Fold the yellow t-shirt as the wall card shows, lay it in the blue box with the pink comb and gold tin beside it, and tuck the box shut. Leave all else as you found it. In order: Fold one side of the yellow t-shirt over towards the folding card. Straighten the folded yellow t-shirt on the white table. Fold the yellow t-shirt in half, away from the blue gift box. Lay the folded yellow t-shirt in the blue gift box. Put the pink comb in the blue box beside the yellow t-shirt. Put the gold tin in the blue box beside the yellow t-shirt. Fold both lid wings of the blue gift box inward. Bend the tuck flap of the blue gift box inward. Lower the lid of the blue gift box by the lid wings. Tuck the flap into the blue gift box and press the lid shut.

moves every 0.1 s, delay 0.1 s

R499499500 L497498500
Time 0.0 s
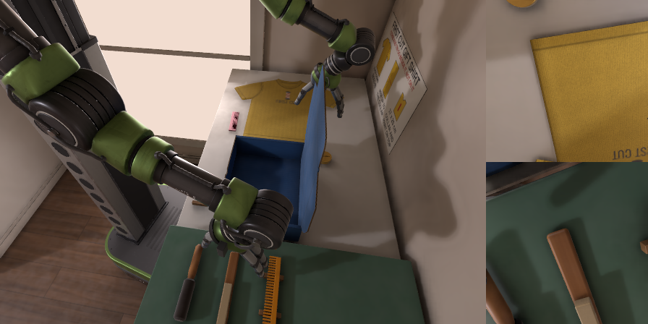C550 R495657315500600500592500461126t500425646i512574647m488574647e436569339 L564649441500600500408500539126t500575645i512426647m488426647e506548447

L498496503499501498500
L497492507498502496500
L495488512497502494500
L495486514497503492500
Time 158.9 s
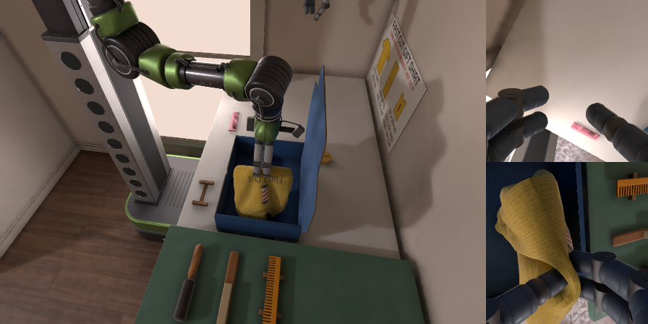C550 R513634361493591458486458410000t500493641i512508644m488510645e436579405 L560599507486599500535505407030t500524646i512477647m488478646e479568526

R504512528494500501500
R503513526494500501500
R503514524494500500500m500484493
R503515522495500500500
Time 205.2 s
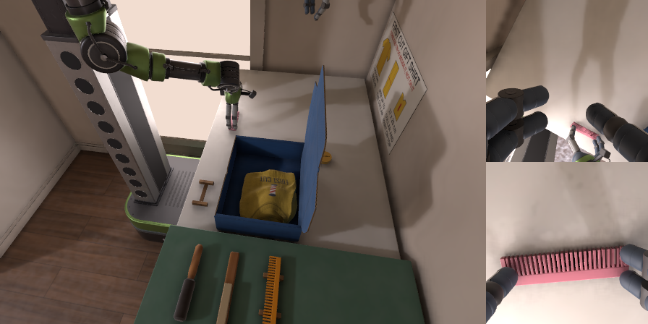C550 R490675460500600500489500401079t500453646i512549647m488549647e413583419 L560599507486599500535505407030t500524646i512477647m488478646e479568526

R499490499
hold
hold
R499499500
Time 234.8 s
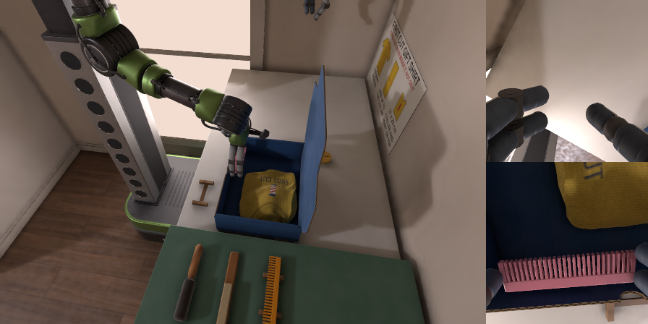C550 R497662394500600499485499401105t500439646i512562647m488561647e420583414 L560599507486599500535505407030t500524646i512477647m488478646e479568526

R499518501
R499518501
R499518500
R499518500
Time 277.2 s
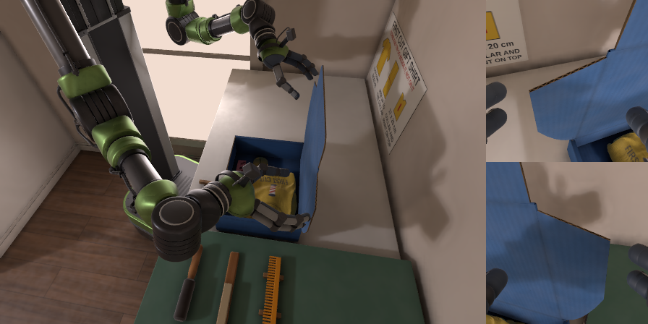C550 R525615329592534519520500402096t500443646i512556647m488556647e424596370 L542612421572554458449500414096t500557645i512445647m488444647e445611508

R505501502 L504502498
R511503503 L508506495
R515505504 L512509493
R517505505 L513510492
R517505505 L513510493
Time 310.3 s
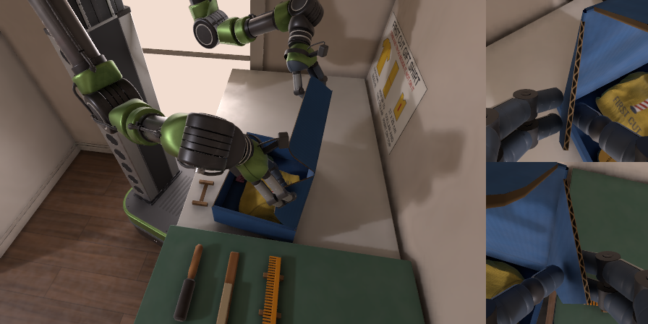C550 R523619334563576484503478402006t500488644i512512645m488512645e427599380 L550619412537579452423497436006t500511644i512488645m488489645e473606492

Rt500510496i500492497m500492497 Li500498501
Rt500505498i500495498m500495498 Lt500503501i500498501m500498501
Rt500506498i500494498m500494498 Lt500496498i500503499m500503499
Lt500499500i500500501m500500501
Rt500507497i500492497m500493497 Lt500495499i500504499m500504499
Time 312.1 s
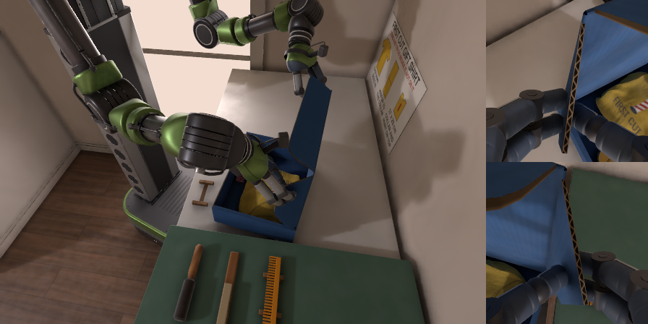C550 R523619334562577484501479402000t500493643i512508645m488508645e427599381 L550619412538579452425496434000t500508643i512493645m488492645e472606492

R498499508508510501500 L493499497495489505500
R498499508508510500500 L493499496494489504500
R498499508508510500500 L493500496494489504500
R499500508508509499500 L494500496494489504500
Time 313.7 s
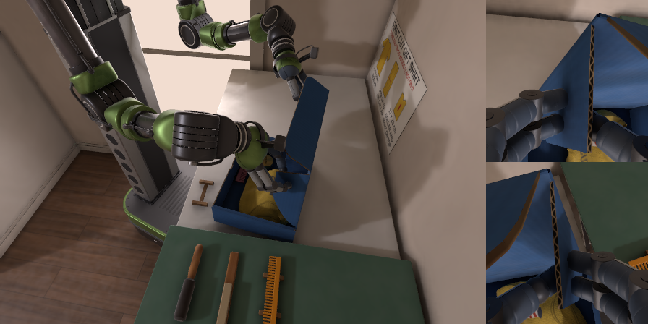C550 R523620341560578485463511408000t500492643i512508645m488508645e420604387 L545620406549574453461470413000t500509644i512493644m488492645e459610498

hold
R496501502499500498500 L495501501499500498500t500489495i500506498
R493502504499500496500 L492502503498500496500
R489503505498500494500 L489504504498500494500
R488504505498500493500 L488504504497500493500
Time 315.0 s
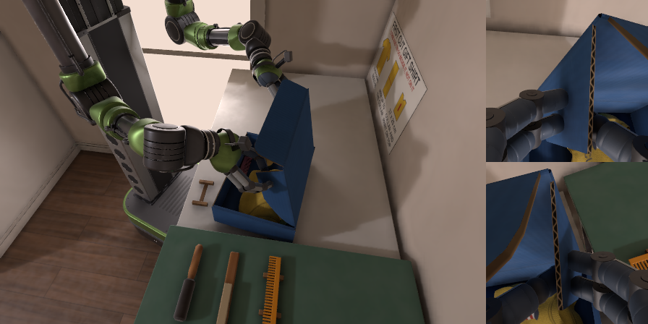C550 R513624345575563480466512407000t500492643i512508645m488508645e406609398 L535624410563558448455473415000t500509644i512493644m488492645e444611509

R485512506497500490500 L485512505496501491500
R485512506497500490500 L485513505496501490500
R486513506497500490500 L486514505496501490500
R486513506496500490500 L486515505496500490500
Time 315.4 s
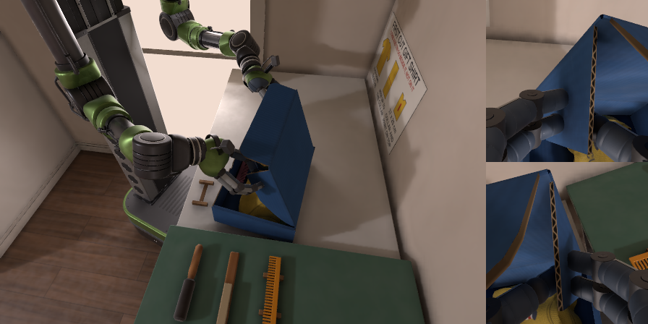C550 R508628346583552478467513406000t500492643i512508645m488508645e398611405 L529628411569547445451475417000t500509644i512493644m488492645e437610516

R486514506496500490500 L486515505496500490500
R487514505496499490500 L487515505497500491500
R491510504 L491511503498500493500i500505499
R496505502499500496500 L496507502
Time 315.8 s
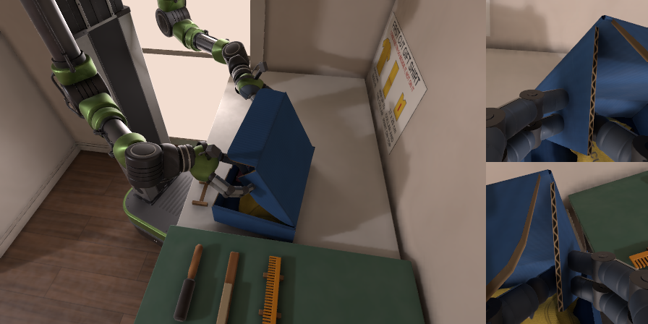C550 R503632348588541477469513406000t500492643i512508645m488508645e394611410 L525632413574537444449477417000t500509644i512493644m488492645e434609521

R499502501
hold
R500500501
Rt500510496i500494499
R498503502499499499500 L498504500499500499500
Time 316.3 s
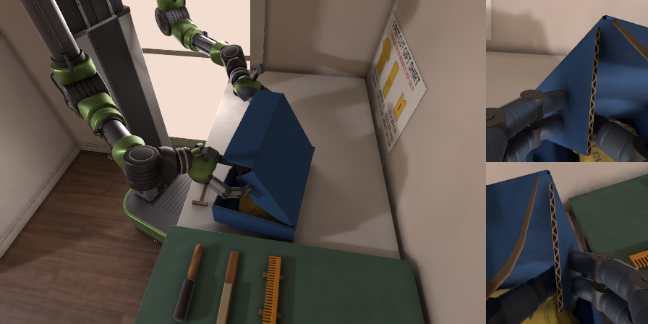C550 R503633348588540476469513406000t500492643i512508645m488508645e393611411 L525632413575535444449478417000t500509644i512493644m488492645e433609521

R494507503498499496500 L493508500496498497500
R491512504498499493500 L489513500494497495500
R489516505498500491500i500493497 L487516500493496493500
R489517505497500491500 L487518502493497493500
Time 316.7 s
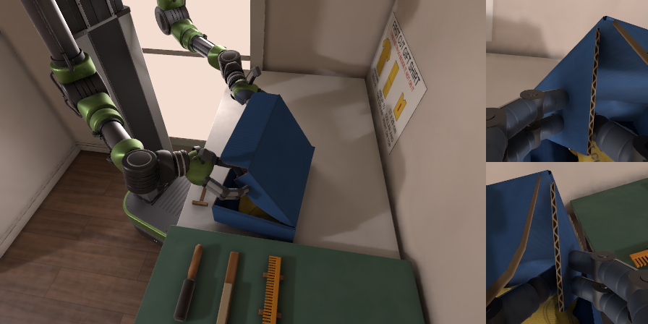C550 R501635349591534476470513405000t500493643i512508645m488509645e392611413 L522635413578528445450476417000t500509644i512493645m488492646e433609523

R489518505497500491500 L488519503494498492500
R490518504497499491500 L489519503495500492500
R491518504497499491500 L491519503496500491500
R492517503497499492500 L492518502497501492500i500504499m500511495
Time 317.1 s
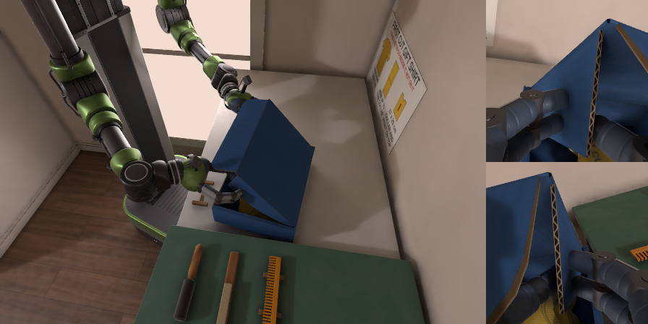C550 R498641350594524476472514405000t500493643i512508645m488509645e390611414 L519640414581519445449476417000t500509644i512493644m488491646e433608525

R493516503497499492500 L493517502497500492500
R494515503497499493500 L494516502497501493500
R495514502498500493500 L495515502497501493500
R496512502498500494500 L496514502497501494500
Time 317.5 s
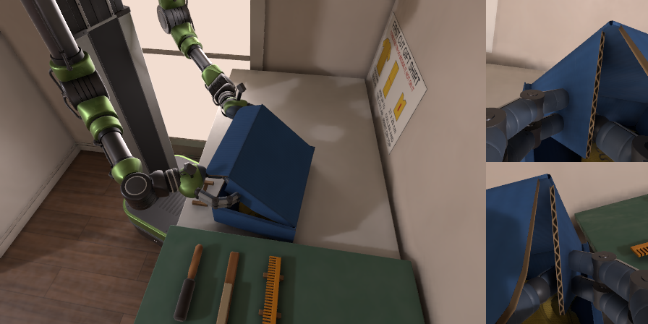C550 R495646351596515476474513404000t500493643i512508645m488509646e391611414 L517645415582509444447478418000t500509644i512493644m488491646e434609524

R496511502498500495500 L497512501497500495500
R497508502 L498509501498500497500
R499504501499500498500 L499506500
R500501501
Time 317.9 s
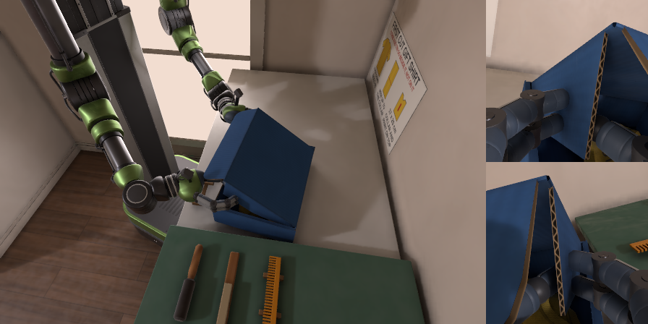C550 R494649351596509475474513404000t500493643i512508645m488509646e392611413 L516649415583503444445479419000t500509644i512494644m488491646e436609522

R500500501
Rt500510495i500493499m500490496
hold
L500500500500501500500
R500499500497499501500t500507496i500495498m500492496 L501500502504502499500
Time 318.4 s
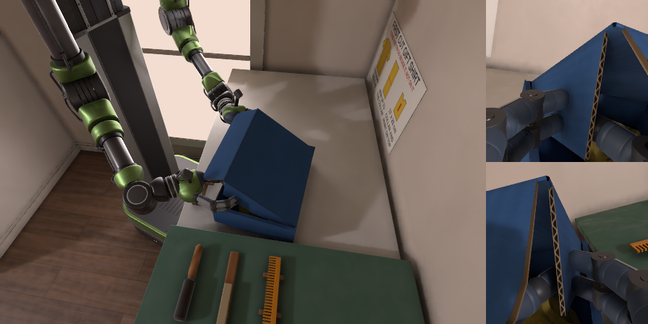C550 R494649351596508475474513404000t500493643i512508646m488509646e392611413 L516649415583503444445479419000t500509644i512493644m488491646e436609522

R499499499495499502500t500505498i500497499m500495498 L501500504508503498500t500488494i500503500
R499499498492500503500t500502499i500499499m500498499 L502500505511504497500
R499499498492500504500t500499500i500501500m500501500 L502501506512504497500
R499499498t500498500i500502500m500503500 L502501505509503498500
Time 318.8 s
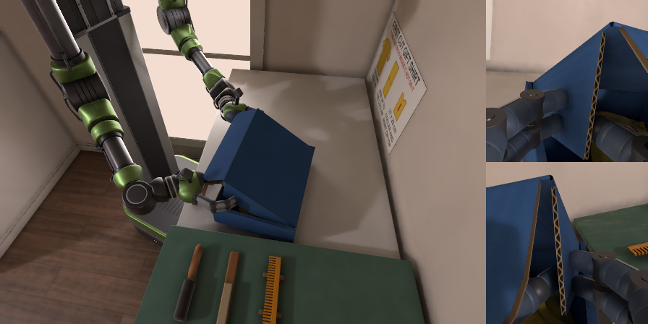C550 R494650350596509475474506404001t500492644i512510645m488510646e392611413 L516649416581506441442490419000t500509644i512493645m488491646e433609524

Rt500496500i500503500m500504500 L501501503
Ri500503500
Rm500502500
hold
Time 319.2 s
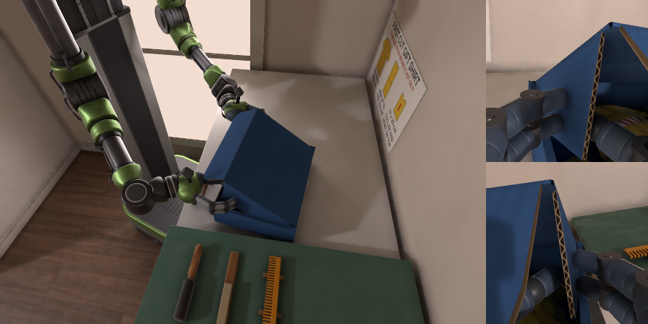C550 R494649350596510475474503403008t500488644i512513646m488514646e392611413 L516649417580508440441494420000t500509644i512493645m488491646e432608524

R499500501t500496500i500504500m500504500
R497500502t500494501i500505500
R493500503t500493502i500505501m500504501
R484499504
R475498504t500496501i500502501m500502500
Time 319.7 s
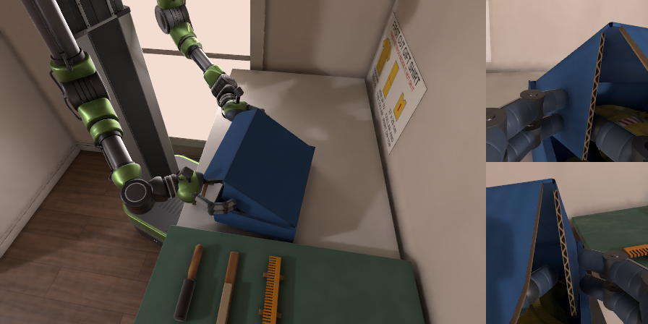C550 R493650350596510475474503403018t500482645i512518646m488518647e391611414 L516649417580508440441494420000t500509644i512493645m488491646e432608524

R469498505
R467498505499500500500t500498500i500502500m500502500
R468497505497499501500
R472497505495498503500i500501500
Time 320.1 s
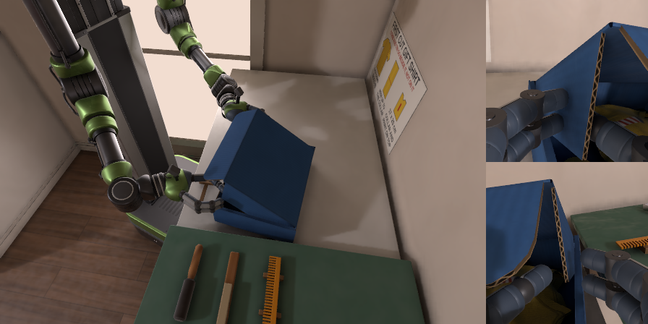C550 R484649351596510475474503403023t500479645i512519647m488519646e389610419 L516649417580508440441494420000t500509644i512493645m488491646e432608524

R481497503495498503500
hold
hold
hold
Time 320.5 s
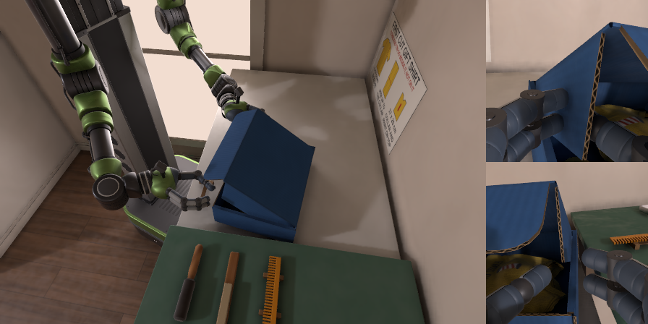C550 R476648352596511476476497403024t500479645i512520647m488520647e388610423 L516649417580508440441494420000t500509644i512493645m488491646e432608524

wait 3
R500499500
hold
hold
R491496501495498502500t500499500m500501500
R483492503491496505500i500501500
R477487504487494507500t500499500m500501500
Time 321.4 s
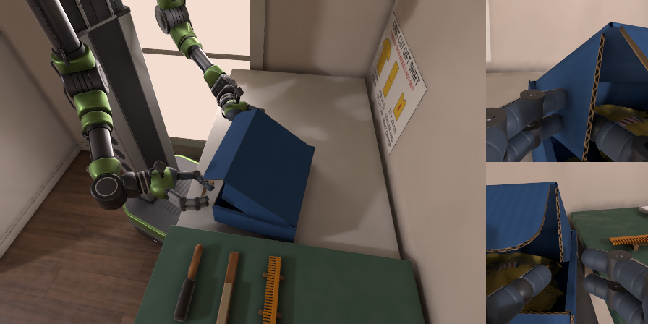C550 R474647352597512477478492403025t500478645i512520647m488521647e388610424 L516649417580508440441494420000t500509644i512493645m488491646e432608524

R476485505486493508500t500499500i500502500m500501500
R480483504485493509500t500499500m500501500
R485482503485493509500t500498500m500502500
R491482502484493509500i500501500
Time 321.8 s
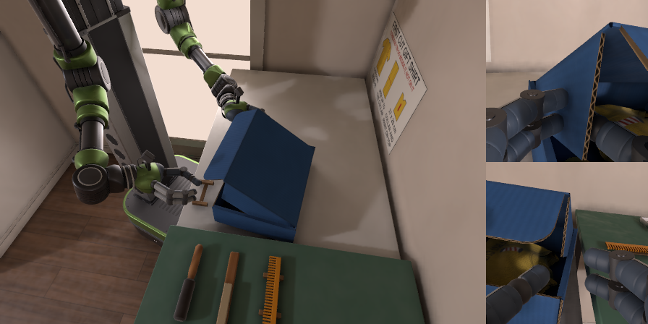C550 R467642354597518482487474404028t500477645i512522647m488522647e388609428 L516649417580508440441494420000t500509644i512493645m488491646e432608524

R496482503484492509500i500501500m500502500
R501481504484492509500t500499500i500501500
R503480507483492510500t500499500i500502500
R505479510483492510500m500501500
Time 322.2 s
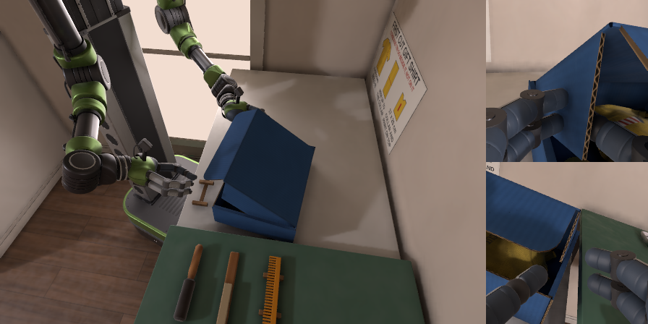C550 R467637355596524487498458409030t500475646i512523647m488524647e388609428 L516649417580508440441494420000t500509644i512493645m488491646e432608524

R506479512483492510500t500498500i500502500m500501500
R507479515483492509500t500499500m500501500
R508480517483492509500t500498500m500502500
R509482518483492509500t500499500i500501500
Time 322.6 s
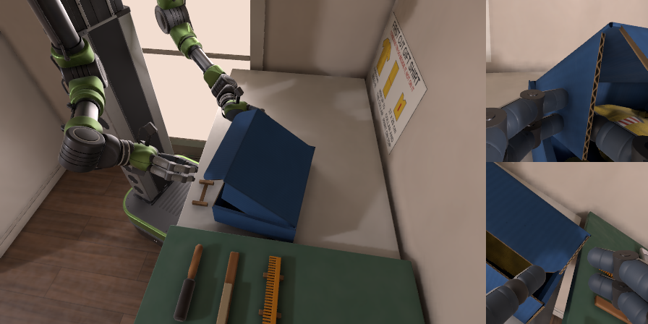C550 R469630359594534490513439422034t500474646i512525647m488525647e385609430 L516649417580508440441494420000t500509644i512493645m488491646e432608524

R510484518483492510500t500499500i500501500
R510487519483492510500t500499500i500501500
R511489519483492509500i500502500m500501500
R513492521484492509500t500499500
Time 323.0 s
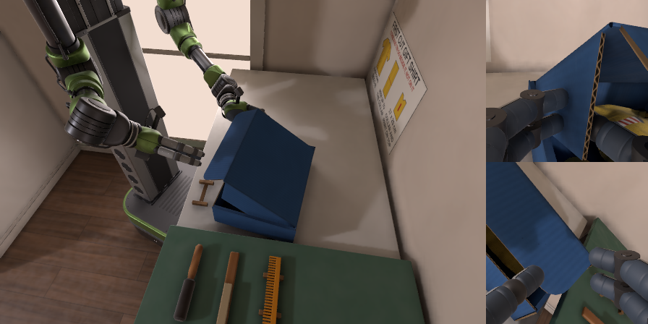C550 R472625366590542491528427437036t500473646i512526647m488526647e380608430 L516649417580508440441494420000t500509644i512493645m488491646e432608524

R515494522484492509500t500499500m500502500
R518496523485493509500t500499500
R520496524485493509500t500498500i500501500
R522496524486493508500
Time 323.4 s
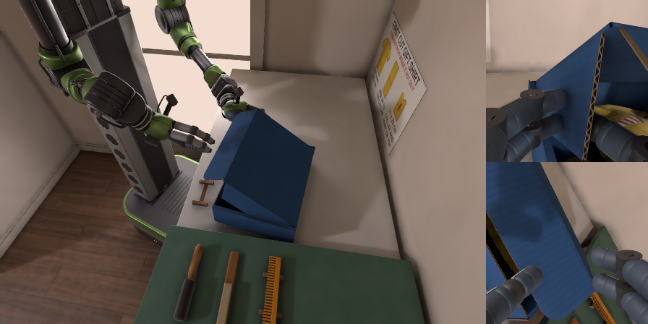C550 R478624373586550490540421454039t500471646i512528647m488528647e376608426 L516649417580508440441494420000t500509644i512493645m488491646e432608524

R522496524486493507500i500501500m500501500
R522497523487494507500
R521498521488494507500t500499500i500501500m500501500
R519502519489495506500
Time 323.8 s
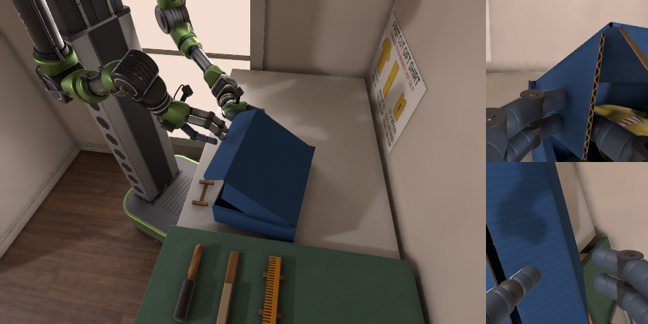C550 R484623380583555488549419469041t500470646i512528647m488528647e376609421 L516649417580508440441494420000t500509644i512493645m488491646e432608524

R517507517491496505500i500501500m500501500
R515515515493497504500
R514520513495497503500
R510517509
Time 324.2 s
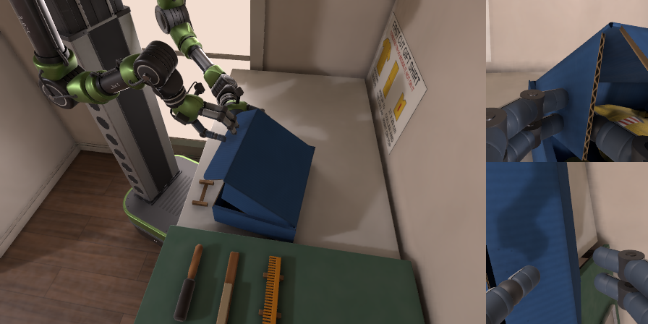C550 R490626386580558486555419479042t500470646i512529647m488529647e378610416 L516649417580508440441494420000t500509644i512493645m488491646e432608524

hold
Rt500499500 Lt500489495m500512494
hold
hold
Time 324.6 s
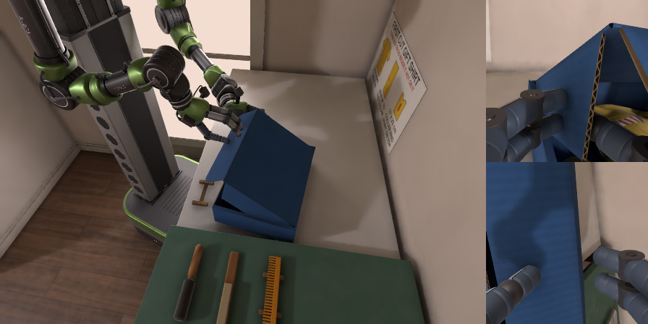C550 R492630387580559486556419482042t500470645i512529647m488529647e379610415 L516649417580508440441494420000t500509644i512493645m488491646e432608524

Rt500498500 Lt500494498i500501500m500506498
Lt500499500i500500501m500500501
Lt500501500i500498500m500498500
Lt500502500i500498500m500498500
Lt500501499
Rt500498501 Li500499500
Lt500503500i500496500m500497500
Lt500503500
Li500496500m500496499
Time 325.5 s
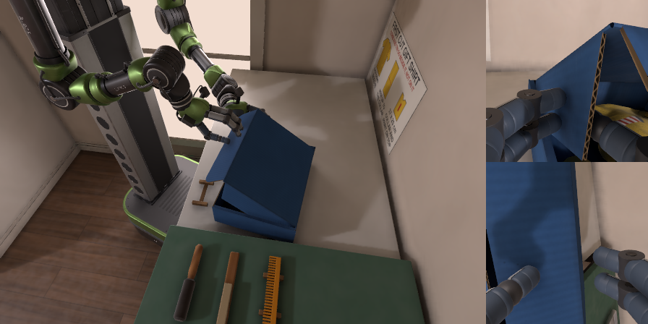C550 R492630387580559486556419482042t500469646i512529647m488529647e379610415 L516650417580508440441494420005t500512644i512490645m488489646e432608524

Rt500498500 Lt500503501i500496501m500497500
L498499501t500506501i500494501m500495500
L496499503
L490500507t500505501i500495501m500496501
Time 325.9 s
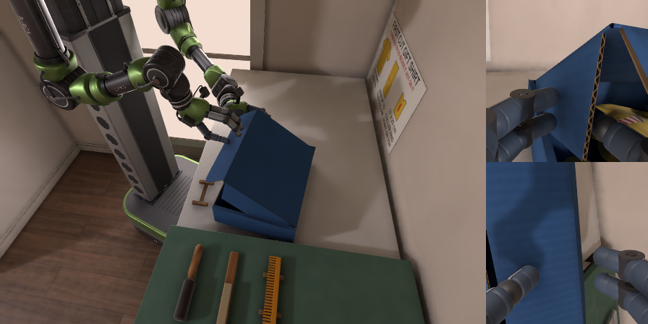C550 R492630387580559486556419482043t500469646i512529647m488529647e379610415 L516649417580508440441494420014t500516645i512485646m488484646e432608524

L482502511
L477503516t500503500i500497500m500497500
L476502519m500498500
L478501520t500502500i500498500m500497500
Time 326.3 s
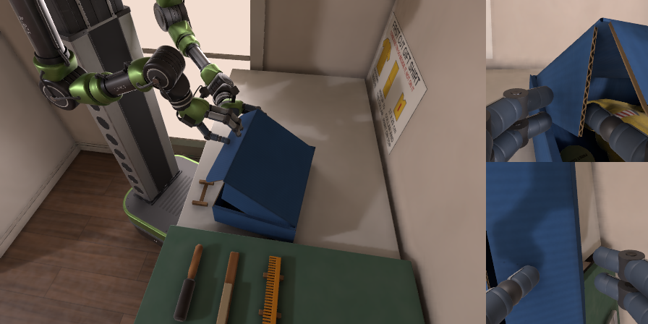C550 R492630387580559486556419481043t500469646i512529647m488529647e379610415 L512650420580508440441494420024t500521645i512480647m488481647e430607528

L482500521m500498500
L486499522t500502500i500498500m500498500
L490498525
L494497528t500502500i500498500m500498500
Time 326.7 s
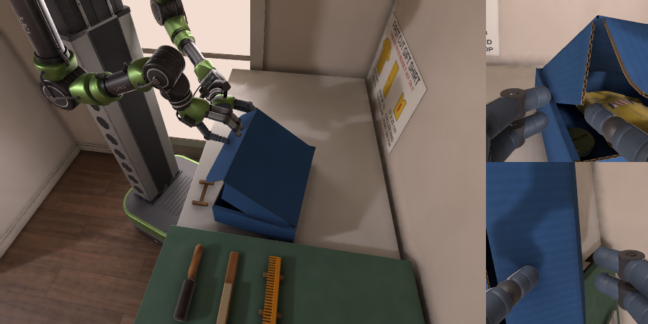C550 R492630387580559486556419482043t500469646i512529647m488529647e379610415 L505650428580508440441494420029t500523645i512478647m488478647e424604536

Rt500499500 L498496531
L500496527
L500497517
hold
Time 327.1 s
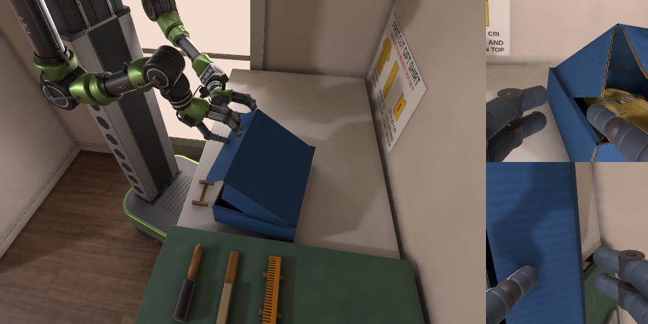C550 R492630387580559486556419482043t500468645i512529647m488529647e379610415 L504649437580508440441494420031t500525645i512477647m488476647e416601536

hold
hold
Rt500500501
Rt500500501
L500500500
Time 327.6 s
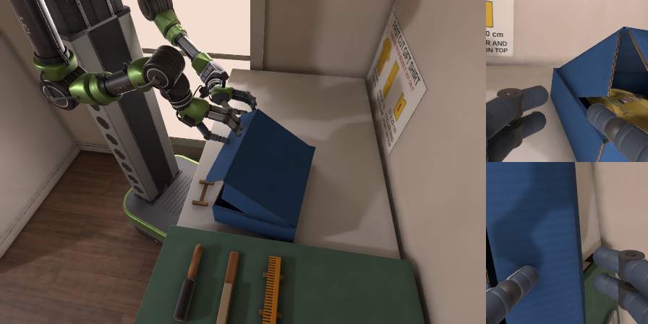C550 R492630387580559486556419482043t500468646i512529647m488529647e379610415 L504649438580508440441494420032t500525645i512477647m488476647e416601536

Rt500500499 L500500499
hold
hold
L500500500
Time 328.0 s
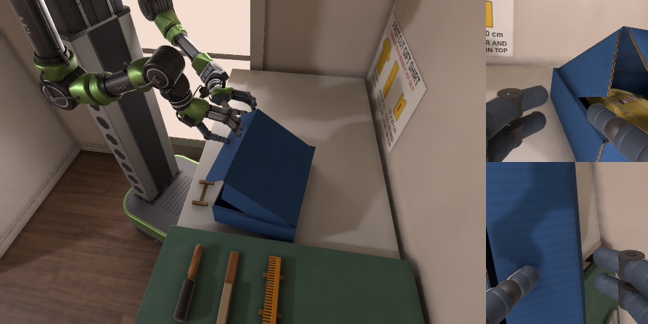C550 R492630387580559486556419482043t500469645i512529647m488529647e379610415 L504649438580508440441494420032t500525645i512477647m488476647e416601536

hold
Rt500501501
L500499501t500502500i500498500m500499500
L504495505503501502500
L508491510505502504500t500503500i500497500m500497500
L512487514508503506500
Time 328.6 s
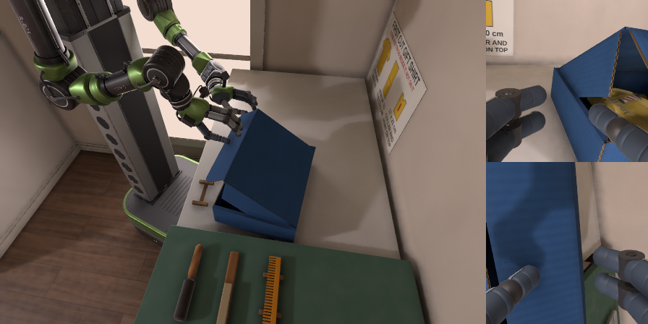C550 R492630387580559486556419482042t500470646i512529647m488529647e379610415 L505648439579511440440494420035t500527645i512475647m488475647e413601535

L514487515509503507500t500503500i500496500m500496500
L517486513510503508500i500497500
L519487511511503509500t500504500i500496500m500496500
L520487507511503509500
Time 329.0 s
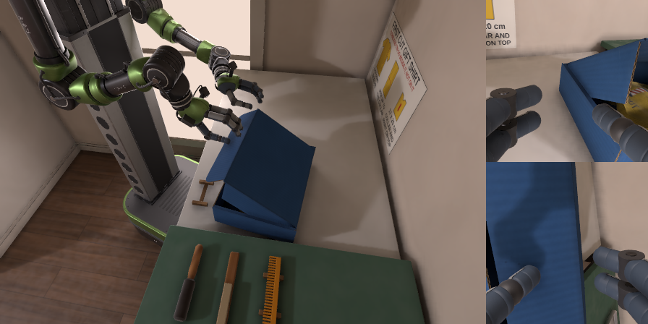C550 R492630387580559486556419482042t500470646i512529647m488529647e379610415 L510643444575524439437497422042t500530645i512471647m488471647e407600527

Rt500499500 L521488503512503510500t500504500i500496500m500496500
L523488496512500511500t500503500
Rt500499499 L526488490511498512500t500504500i500496500m500496500
L532487483510495513500t500504500i500496500m500496500
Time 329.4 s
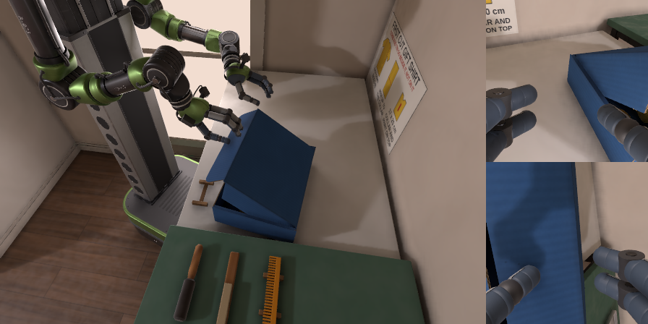C550 R492630387580559486556419482042t500470646i512529647m488529647e379610415 L516640444571539441436500423049t500534645i512468647m488468647e409602523

L536488478510494514500t500504500i500496500m500496500
Rt500499500 L541489473511494515500t500504500i500496500m500496500
L543490470511494515500t500504500i500496500m500496500
L542491469511493515500t500504500i500495500m500495500
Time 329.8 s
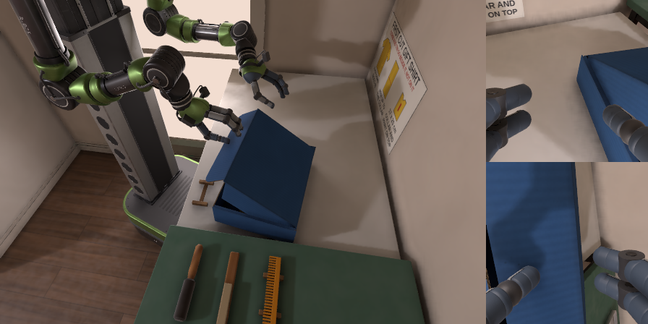C550 R492630387580559486556419482042t500470645i512529647m488529647e379610415 L531637435565559452441499419059t500539645i512463647m488463647e429609517

L539493468511493514500t500503500
Rt500498501 L533498466509493512500t500505500i500495500m500495500
L528503464507494510500
L523508459506495508500t500505500i500495500m500495500
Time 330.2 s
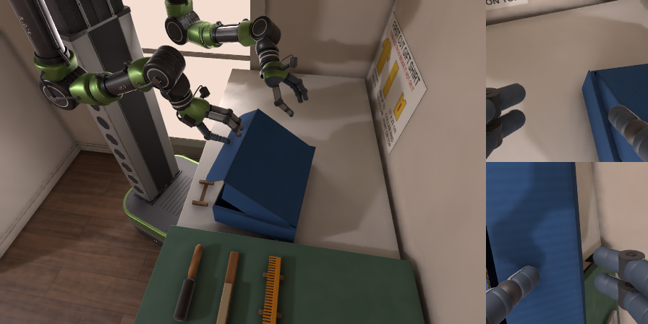C550 R492630387580559486556419481043t500469645i512529647m488529647e379610415 L543636424559573464448500415069t500544645i512458647m488458647e449611506

L520512456506495508500
L516515452506495507500t500505500i500495500m500495500
L513518450505495507500i500496500
Rt500499500 L510519450505495507500t500505500i500494500m500494500
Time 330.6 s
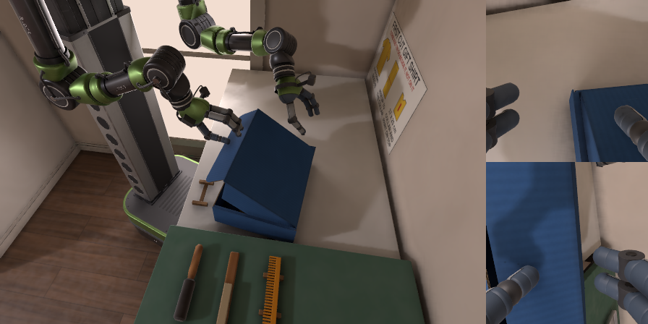C550 R492630387580559486556419481043t500469646i512529647m488529647e379610415 L550642409554580473453502412079t500549645i512453647m488453647e462608494

L508518451505495507500i500496500m500496500
L506516453504496506500t500505500i500495500m500495500
L504515455504497505500t500504500i500496500m500496500
L502514456503497504500t500505500i500495500m500495500
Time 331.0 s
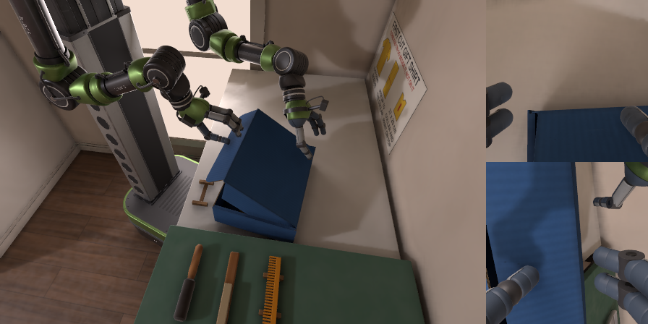C550 R492630387580559486556419481043t500469645i512529647m488529647e379610415 L553647395549585480458503410088t500553646i512448647m488448647e470605484

L500512457502498503500t500504500i500496500m500496500
L498512460502498503500t500504500i500496500m500496500
L497513466501498503500t500504500i500496500m500496500
L496516473
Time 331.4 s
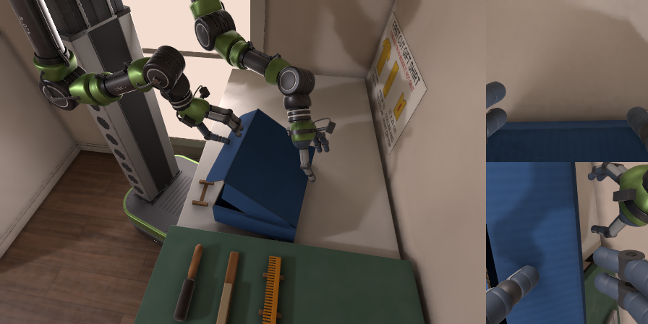C550 R492630387580559486556419481043t500469645i512529647m488529647e379610415 L553653379546588484460504408099t500559646i512443647m488443647e479596469

L496519481500499501500t500503500i500497500m500497500
Rt500500501 L496523488
L497525493
L498518496500500500500
